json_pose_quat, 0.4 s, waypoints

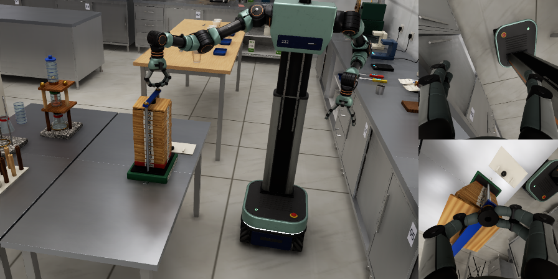R 480 -658 413, 0 0 -100, -68 73 0, 22, tips 0 -22 129, 12 18 130, -12 18 130. L 124 280 207, 0 0 -100, -27 -96 0, 126, tips 0 75 145, 12 -74 147, -12 -74 147. Base. Camera 2270 -64 1085, -88 -16 -45, -20 98 4
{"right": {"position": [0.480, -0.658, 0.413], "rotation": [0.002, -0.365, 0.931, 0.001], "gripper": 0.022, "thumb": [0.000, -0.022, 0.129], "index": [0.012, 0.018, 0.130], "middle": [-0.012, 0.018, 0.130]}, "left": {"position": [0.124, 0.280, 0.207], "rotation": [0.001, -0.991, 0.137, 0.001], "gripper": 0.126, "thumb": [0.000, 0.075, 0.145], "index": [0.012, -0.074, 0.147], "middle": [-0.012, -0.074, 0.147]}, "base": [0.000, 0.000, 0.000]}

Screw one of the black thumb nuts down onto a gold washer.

{"right": {"position": [0.481, -0.658, 0.411], "rotation": [0.002, -0.365, 0.931, 0.000], "gripper": 0.008, "thumb": [0.000, -0.016, 0.127], "index": [0.012, 0.014, 0.128], "middle": [-0.012, 0.013, 0.128]}}
